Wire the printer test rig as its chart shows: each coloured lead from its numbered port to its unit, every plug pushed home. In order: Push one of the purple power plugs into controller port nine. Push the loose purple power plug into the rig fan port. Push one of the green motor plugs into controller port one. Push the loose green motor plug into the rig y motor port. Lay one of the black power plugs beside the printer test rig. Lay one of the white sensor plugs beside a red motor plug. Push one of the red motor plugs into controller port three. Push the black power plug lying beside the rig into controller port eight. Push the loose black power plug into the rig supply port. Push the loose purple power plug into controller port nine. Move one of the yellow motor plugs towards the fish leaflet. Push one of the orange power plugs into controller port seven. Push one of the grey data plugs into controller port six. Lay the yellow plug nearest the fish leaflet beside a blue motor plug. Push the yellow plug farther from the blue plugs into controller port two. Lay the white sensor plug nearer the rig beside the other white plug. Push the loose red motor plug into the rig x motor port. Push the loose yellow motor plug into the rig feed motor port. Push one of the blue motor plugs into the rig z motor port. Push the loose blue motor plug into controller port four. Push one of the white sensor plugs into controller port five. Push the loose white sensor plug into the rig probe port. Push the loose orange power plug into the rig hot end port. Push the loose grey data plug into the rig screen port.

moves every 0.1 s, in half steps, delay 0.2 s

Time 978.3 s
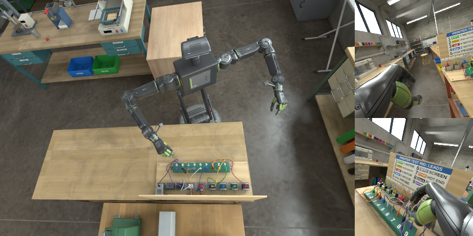C563 R440815342556579476530453417024t515527624i524566625m506566625r490541566l478539559e365779435 L621815406471578445469547583023t515479625i515427625m507456574r490460566l479461560e617778528

B494473437
B494471430
B493470426
B493470427
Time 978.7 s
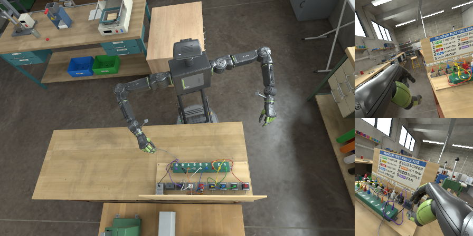C563 R404815350552579467515453413024t515527624i524566625m506566625r490541566l478539559e349779453 L593815383463578450484547587023t515479625i515427625m507456574r490460566l479461560e612778507

B493471430
B494473436
B495477445
B497482457
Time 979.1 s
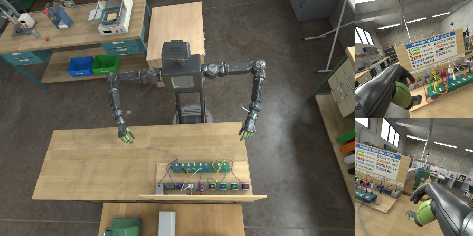C563 R359815373543579455494453412024t515527624i524566625m506566625r490541566l478539559e328779490 L550815361452578461505547588023t515479625i515427625m507456574r490460566l479461560e596778473

B498488471
B499494486
B500497492
B503494484
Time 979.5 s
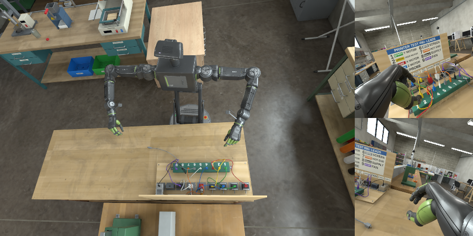C563 R342815385539578451486453413024t515527624i524566625m506566625r490541566l478539559e323779503 L532815354449579465513547587023t515479625i515427625m507456574r490460566l479461560e588778462

B505488469
B506481455
B508476444
B509472435
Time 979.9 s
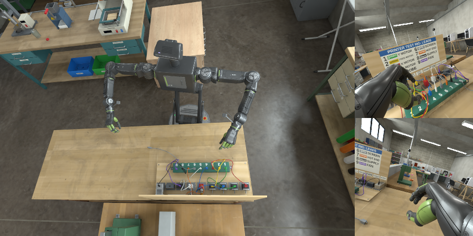C563 R334814391535579449481453414024t515527624i524566625m506566625r490541566l478539559e321779509 L521815349446578469518547586023t515479625i515427625m507456574r490460566l479461560e583778455

B509470429
B509470427
B509471428
B509473432
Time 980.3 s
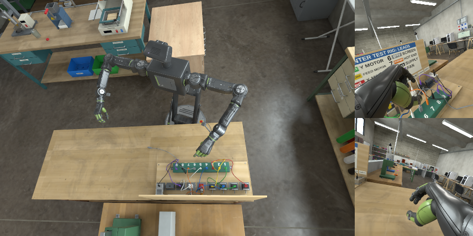C563 R298815420523579443462453420024t515527624i524566625m506566625r490541566l478539559e313779540 L471815337441578481538547580023t515479625i515427625m507456574r490460566l479461560e555778424

B508476440
B507480451
B505485464
B503491478
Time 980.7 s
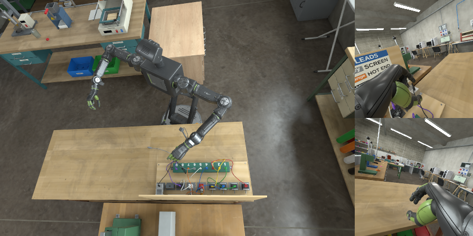C563 R277815449512579439448453429024t515527624i524566625m506566625r490541566l478539559e313779564 L432815336439579492551547572023t515479625i515427625m507456574r490460566l479461560e530778406

hold
hold
hold
hold
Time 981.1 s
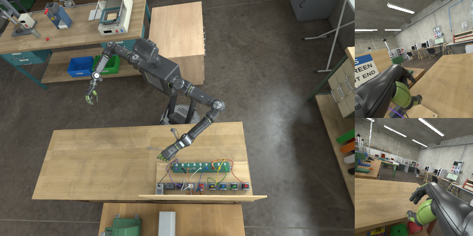C563 R273815455510579439445453431024t515527624i524566625m506566625r490541566l478539559e314779569 L424815336438578495554547570023t515479625i515427625m507456574r490460566l479461560e525778403

hold
hold
hold
hold
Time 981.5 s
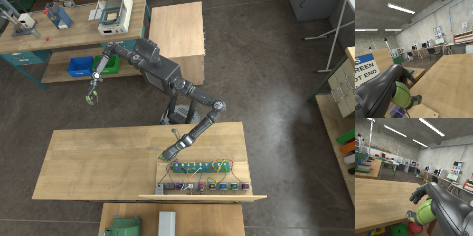C563 R273815455510579439445453431024t515527624i524566625m506566625r490541566l478539559e314779569 L424815336438578495554547570023t515479625i515427625m507456574r490460566l479461560e525778403

hold
Ri500501501
Rt500495501i500508502m499495497
Rt500482503i497521503m499483482
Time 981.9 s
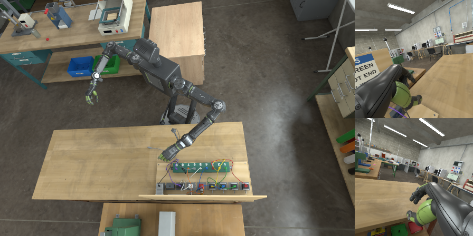C563 R274815455510579439445453431024t515527624i524566625m506566625r490541566l478539559e314779569 L424815336438578495554547570023t515479625i515427625m507456574r490460566l479461560e525778403

Rt500469501i495531500m499478465
Rt500468497i495530496m500486461
Rm501494473
Rt500490497i496507497m501499487
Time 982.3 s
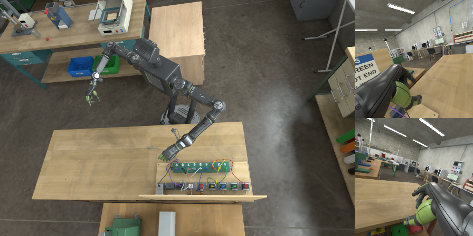C563 R273815455510579439445453431058t515498626i519598626m505544591r490541566l478539559e314779569 L424815336438578495554547570023t515479625i515427625m507456574r490460566l479461560e525778403

Rm500499494
Rm500501495
hold
hold
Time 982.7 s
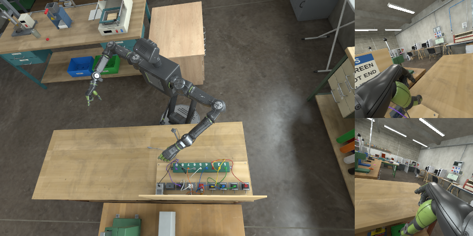C563 R273815455510579439445453431069t515488623i516601625m506543577r490541566l478539559e314779569 L424815336438578495554547570023t515479625i515427625m507456574r490460566l479461560e525778403

hold
R517502489502498500500t500508501i499497500
R536508475506498499500t500517501i499489500
R551514462510496500500t500516501i500491500
R558516455510496502500t500514501i500494499
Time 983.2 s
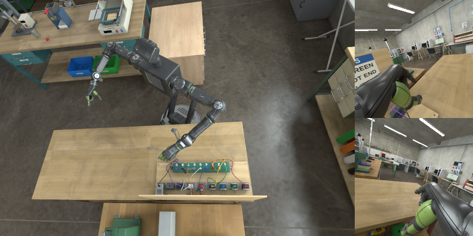C563 R275815454510579439446453430067t515490623i515600626m506544574r490541566l478539559e314779568 L424815336438578495554547570023t515479625i515427625m507456574r490460566l479461560e525778403

R565518450510494502500t500514500i500492499
R573522446512494500500t500513500i500490500
R578524441514494501500t500511500i500489500
R580524439514496503500t500509500i500488500
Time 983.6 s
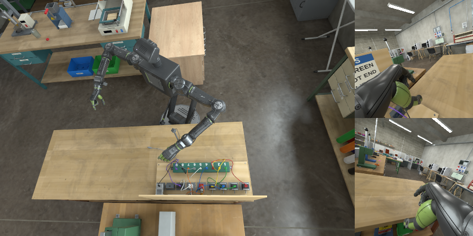C563 R289820443511584447449459424037t515512624i515586625m506544574r490541566l478539559e308779560 L424815336438578495554547570023t515479625i515427625m507456574r490460566l479461560e525778403

R582522437514494503500t500508500i500488500
R582524437514494503500t500505500e467508415
R582524439514494503500t501503499i501494499m500500499r500500499e471506406
R582524439511494504500t500501500i500497500m500499500r500499500e475508403
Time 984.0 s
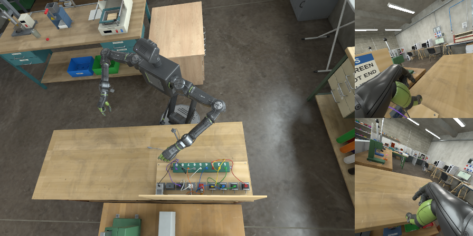C563 R306826430512589457453467418019t515524624i515571626m506544574r490541566l478539559e301781544 L424815336438578495554547570023t515479625i515427625m507456574r490460566l479461560e525778403

R582524439511494504500t500502499i500496499m500499500e484512392
R582524439513492505500t501508498i501491498m500500498r500500498l501500499e490514390
R580524439514492503500t500499500i500499500m500501500r500501500l501500501e499514387
R580526439513494505500t500504499i500496499m500501500r500501499l501500500e508514383
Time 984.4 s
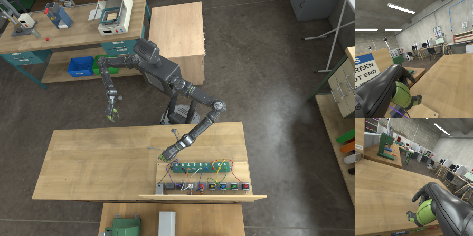C563 R323832417511593466457474413013t515526624i515566625m506543574r490540566l478539559e297783521 L424815336438578495554547570023t515479625i515427625m507456574r490460566l479461560e525778403

R582524439511494504500t499497501i499503501m500500502r500500501l500500501e518512383
R582524439511492504500t500505499i500495499m500500499r500500499l500500499e528512385
R582524439511492504500t500498501i500502501m500500501r500500501l500500501e535512391
R582526441511492504500t501505499i501495499m500500499r500500499l500500499e545506391
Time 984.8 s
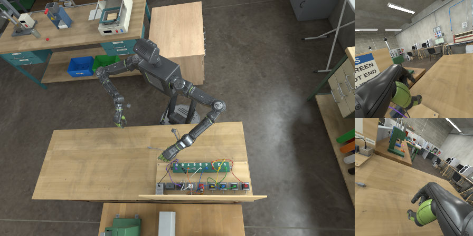C563 R339837405510596475462480410009t515529623i516563624m506544573r490541565l479539559e299786502 L424815336438578495554547570023t515479625i515427625m507456574r490460566l479461560e525778403

R580524441511492506500t500498501i499504501m500500501r500500501l500500501
R580522439511492506500m500500501
R582524439511492506500i499504501
R582524441511492506500
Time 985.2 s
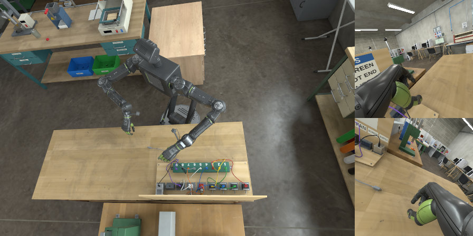C563 R356843392507598484468487406006t515531623i516562625m506543573r490540565l479539559e308787479 L424815336438578495554547570023t515479625i515427625m507456574r490460566l479461560e525778403

R580526441511492506500e582506419
R578530441509492506500e592508423
R568534449507492506500e586530442
R543542470507494506500e563550470
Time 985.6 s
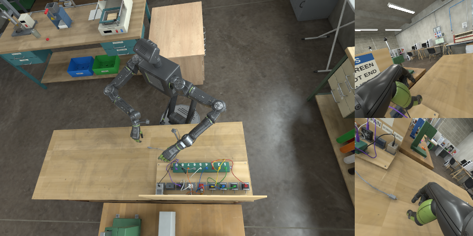C563 R376850377503600495475496403011t515528624i515565626m506543574r490540566l479539560e329790456 L424815336438578495554547570023t515479625i515427625m507456574r490460566l479461560e525778403

R519538488505496503500e539550490
R504520499e517526497
hold
R497498504
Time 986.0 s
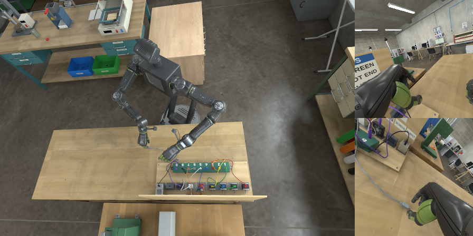C563 R384858370500600501479501402011t515528624i515565626m506543574r490540566l479539560e338798452 L424815336438578495554547570023t515479625i515427625m507456574r490460566l479461560e525778403

hold
hold
hold
R497498504
hold
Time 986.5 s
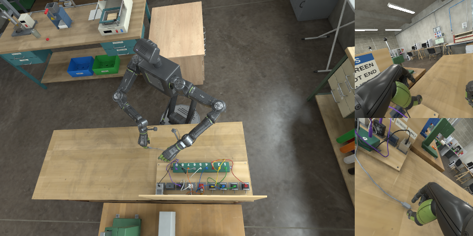C563 R384858370500600500479500402011t515528624i515565626m506543574r490540566l479539560e338798452 L424815336438578495554547570023t515479625i515427625m507456574r490460566l479461560e525778403

hold
hold
R495516497e507520504
R490532490498498500500e513538505
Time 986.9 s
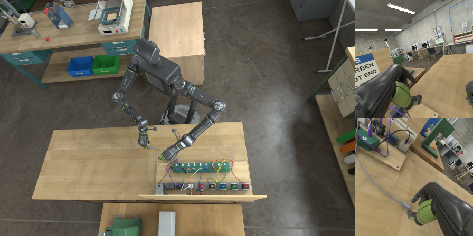C563 R384858370500600500479500402011t515528624i515565626m506543574r490540566l479539560e338798453 L424815336438578495554547570023t515479625i515427625m507456574r490460566l479461560e525778403

R491536492e515538505
R496530499500498500500e513532507
R500524502e513530507
R499518504e511526506
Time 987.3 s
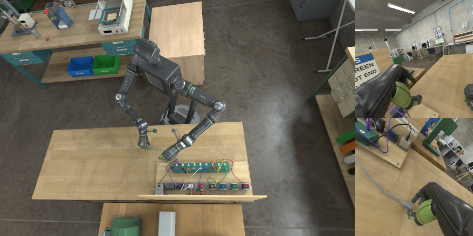C563 R382865368500600500480500402011t515528624i515565626m506543574r490540566l479539560e340804454 L424815336438578495554547570023t515479625i515427625m507456574r490460566l479461560e525778403

R499508504498500502500
hold
R499504504500500500500
Ri500501500
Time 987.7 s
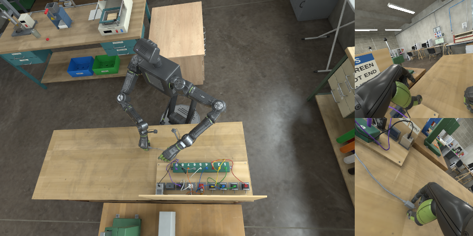C563 R382868368499600499481499402011t515528624i515565625m506543574r490540566l479539560e341809455 L424815336438578495554547570023t515479625i515427625m507456574r490460566l479461560e525778403

R499502504t500504500i500496500
hold
R499500504t500505500i500495500
Rt500504500i501494500
Rt500504500i501494500
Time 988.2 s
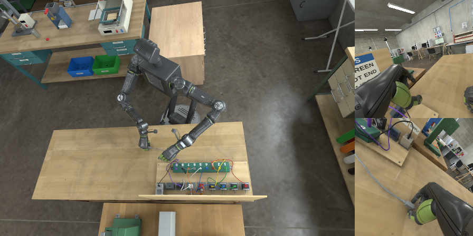C563 R382868368500600499481499402008t515531624i515564626m506543574r490540566l479539560e341809455 L424815336438578495554547570023t515479625i515427625m507456574r490460566l479461560e525778403

Rt500504500i501493500
Rt500504500i501492499
Rt500502499i501494498
Rt501509497i502488496m500500498r500500498l500500498
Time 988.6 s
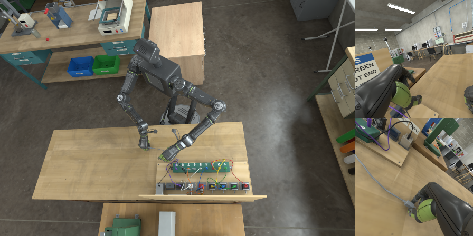C563 R382868368500600499481499402002t515535624i516560627m506543574r490540566l479539560e341809455 L424815336438578495554547570023t515479625i515427625m507456574r490460566l479461560e525778403

Rt501515494i503483493m500500497r500500497
Rt502518494i503482493m500500497l501500497
R501496506m500500497r500500497
R501490506i503482493m500500497r500500497l501501497
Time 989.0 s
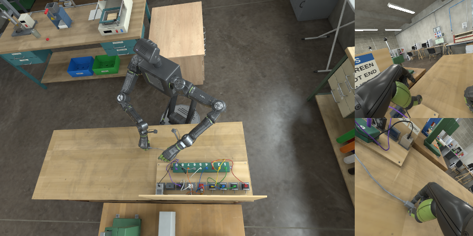C563 R382868368500600499481499402000t515535624i516557626m506544573r490540564l479539558e341809455 L424815336438578495554547570023t515479625i515427625m507456574r490460566l479461560e525778403

R499482504m500500497
R500474502m500500497r499500497l500500498
R500464502m500500497l500500498
R500460502m500500497r500501497l500500498
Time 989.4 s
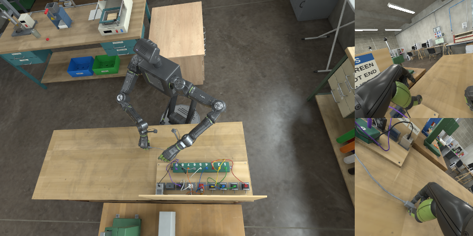C563 R382866369500600500481500402000t515536624i516557626m506544569r491540561l479540555e340808455 L424815336438578495554547570023t515479625i515427625m507456574r490460566l479461560e525778403

R500472502
Rt502517494m500500497r500501498l500501498
hold
hold
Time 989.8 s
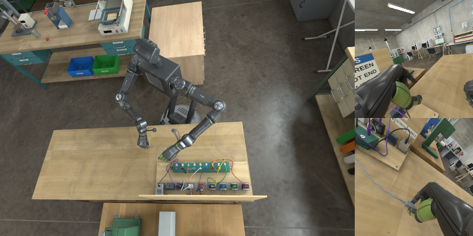C563 R382860369500600500481500402000t515536624i516557626m506544565r490541558l479540553e339805454 L424815336438578495554547570023t515479625i515427625m507456574r490460566l479461560e525778403

R508488500498502491500t503521492i504478491m500501499r500501499l500501499 Lt500493500i500505500
R515478495498504481500t503522491i504477490 L496498507
R518474493496508473500r500502499 L490508518509498498500i500505500
R515476495492510468500e489498504 L481520531517494497500t500496499i500504499
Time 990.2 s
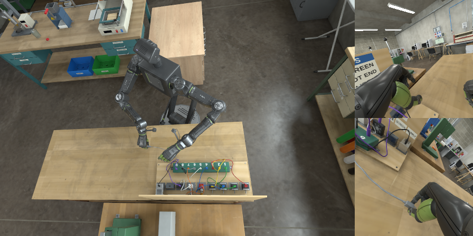C563 R384858368504600499480500402000t515536624i516557626m506544563r490542556l478542551e339806455 L424815336438578495554547570019t515476625i515429626m507456574r490460566l479461560e525778403

R515478495493510466500e482492508 L473526541523490497500t501490498i501510498m500500498r500500498l500500498
R513478497492508468500e486500507 L473526543527488496500t500501500i500502500m500501500r499500500l501500500
R515478495492510468500 L472530545529486496500r500500501
R517478495491510465500 L472534547531484498500i499496501l500500501
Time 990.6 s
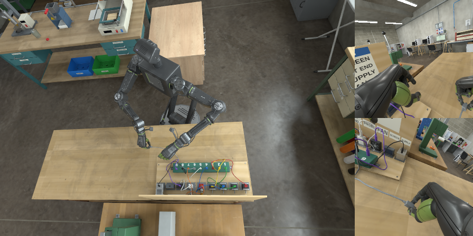C563 R388854366527596494473501404000t515536624i516557626m507545563r490543556l478542551e336806457 L420820342440580502551536578006t515468624i516437624m507456573r490460565l478461559e524778402

R517478495489510463500 L471538551535484501500t500502500
R515478495489510463500 L469538551535482501500
R517478495490510467500 L464540544534482503500
R519478496491508476500 L460542535534482503500
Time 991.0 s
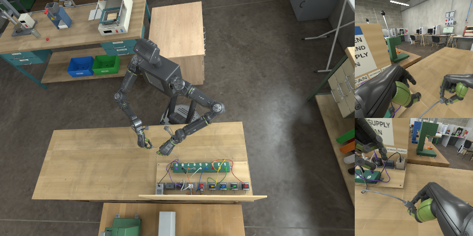C563 R393849364550585485467502406000t515536624i516557626m507545563r490543556l478542551e334812461 L415828352440578515542515589012t515473624i515434625m507457574r490460566l478461560e521780399

R515482497495506485500 L462538525526486503500
R508490500497502493500 L468530518
R502496502 L480518510
hold
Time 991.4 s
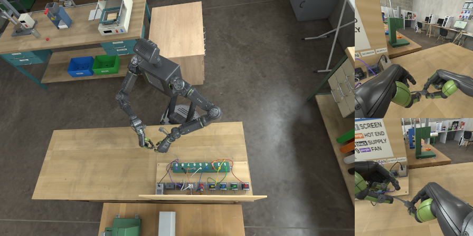C563 R396845362561576478463503407000t515536624i516557626m507545563r490543556l478542551e335815462 L407836359436573523532498595012t515473624i515434625m507457574r490460566l478461560e517783394

hold
L499496504
hold
hold
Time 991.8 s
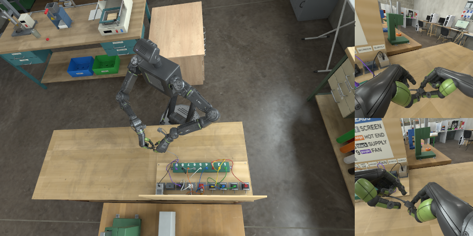C563 R396845362562575478463503407000t515536624i516557626m507545563r490543556l478542551e335815462 L405838360436573523531497595012t515473624i515434625m507457574r490460566l478461560e515784393

L497508504504500501500
L495516505506502501500
L491518506507502504500
L488516508507502504500
L488512508
